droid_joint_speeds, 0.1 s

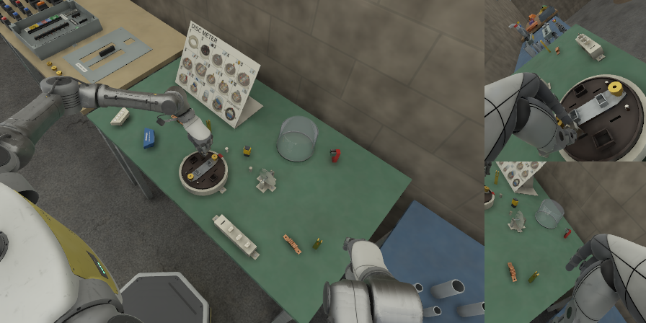R joints 32 106 -41 126 94 -37 7, 525 -438 312, 0 0 -100, 87 50 0, 54, tips 11 2 134, 16 99 135, 7 47 80, -11 43 71. L joints 47 54 -58 98 98 -53 -49, 603 186 86, 1 -6 -100, -5 100 -6, 0, tips 17 -39 134, 18 -62 135, 7 -48 68, -11 -47 60. Torso joints 871. Base. Camera 230 -372 1044, 39 36 -84, 68 -73 1

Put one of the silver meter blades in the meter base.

[0.00, 0.00, 0.00, 0.00, 0.00, 0.00, 0.00, 0.47, 0.000, 0.000, 0.000, 0.000, 0.000, 0.000, 0.000, 0.000, 0.000, 0.000, 0.000, 0.000, -0.03, -0.03, -0.01, -0.04, -0.02, 0.02, -0.03, 1.00, 0.000, 0.000, 0.000, 0.000, 0.000, 0.000, 0.000, 0.000, 0.000, 0.000, 0.000, 0.000, 0.000, 0.000, 0.000, 0.00]
